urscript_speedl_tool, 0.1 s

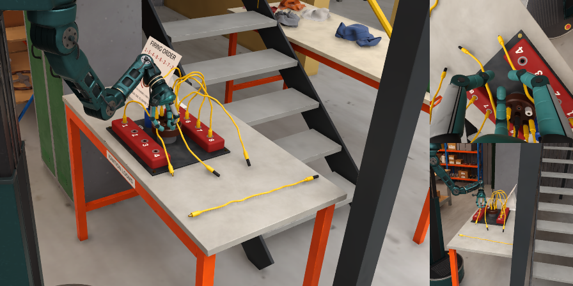R -122 930 1735, 20 97 -15, -75 25 62, 30, tips 0 -23 152, 20 12 153, -20 12 153. Base. Camera 1952, 3 50 87, 100 -6 0

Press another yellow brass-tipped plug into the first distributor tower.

speedl(in_tool([0.074, -0.107, 0.167, -0.09, 0.41, 0.40]), a=5)
rq_move(202)
set_thumb([0.000, 0.000, 0.000])
set_index([0.000, 0.000, 0.000])
set_middle([0.000, 0.000, 0.000])
set_base([0.000, 0.000, 0.00])
